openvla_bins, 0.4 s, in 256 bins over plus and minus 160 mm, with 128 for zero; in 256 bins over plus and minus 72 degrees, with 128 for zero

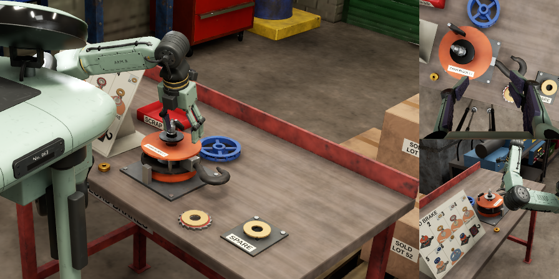R -71 -25 1809, 7 76 64, 87 27 -42, 80. Base. Camera 1009, 5 -89 -46

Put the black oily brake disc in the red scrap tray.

108 89 175 136 129 124 170 128 128 128
